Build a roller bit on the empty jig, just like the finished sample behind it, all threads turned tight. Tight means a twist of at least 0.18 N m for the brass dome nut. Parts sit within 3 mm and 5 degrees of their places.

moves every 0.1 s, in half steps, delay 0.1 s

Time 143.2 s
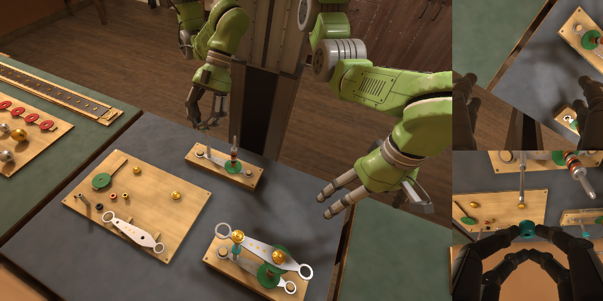C550 R485614373473582449588500452016t518484647i518516647m482507646r482495646e473605462 L569612314500600500401500484127t518574647i518426647m482426647r482574647e565576387

R503502518
hold
hold
hold
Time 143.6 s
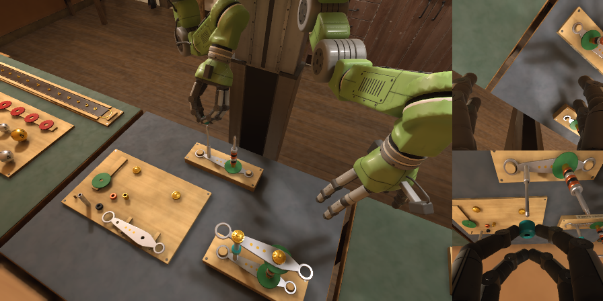C550 R486614378474582448589500455016t518484647i518516647m482507646r482495646e470605466 L569612314500600500401500484127t518574647i518426647m482426647r482574647e565576386

hold
hold
R501500504
hold
hold
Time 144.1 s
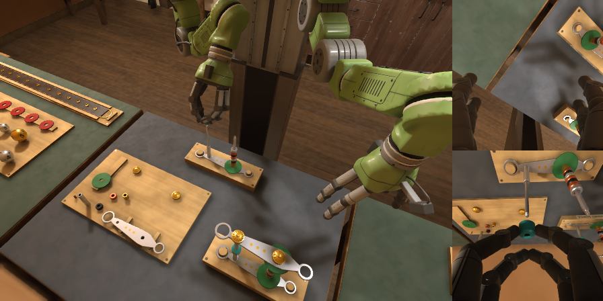C550 R486614378474582448589500455016t518484647i518516647m482507646r482495646e470605466 L569612314500600500401500484127t518574647i518426647m482426647r482574647e565576386

R501500502
hold
hold
R500510503
R500520503
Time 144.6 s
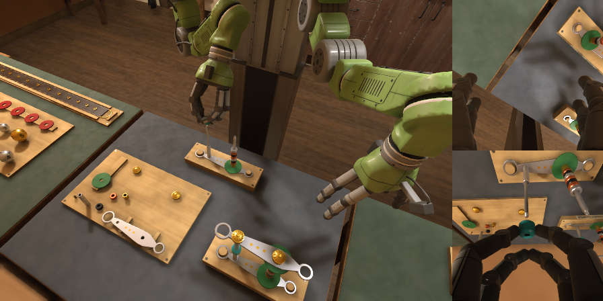C550 R486615377474582448589500455016t518484647i518516647m482507646r482495646e470605466 L569612314500600500401500484127t518574647i518426647m482426647r482574647e565576386

R500526503
R500532503
R500550503
R500568503
